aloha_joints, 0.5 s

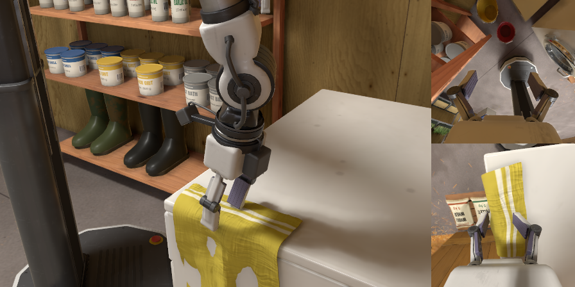R joints 107 66 91 -47 -25 31, 302 -584 860, -13 15 -98, 75 66 1, 57. L joints 115 0 95 0 -20 0, 564 247 986, 0 0 -100, 0 -100 0, 96. Torso joints 845. Camera 214 -1146 1252, 12 89 -44, 99 -16 -4
[2.008, 0.000, 1.654, -0.005, -0.352, 0.005, 1.00, 1.871, 1.153, 1.590, -0.828, -0.438, 0.550, 0.60, 0.845]

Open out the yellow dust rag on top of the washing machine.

[2.013, 0.001, 1.659, -0.008, -0.352, 0.012, 1.00, 1.819, 1.039, 1.576, -0.716, -0.423, 0.559, 0.59, 0.845]
